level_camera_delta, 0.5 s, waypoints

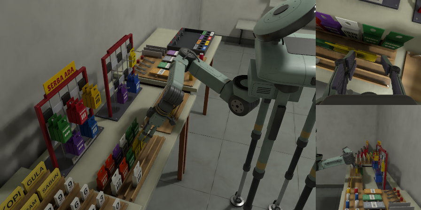R -61 871 976, -50 87 4, 8 0 100, 61. Base. Camera 1729, 0 59 81, 100 0 0

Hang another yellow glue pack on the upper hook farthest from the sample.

R500518498500528500500
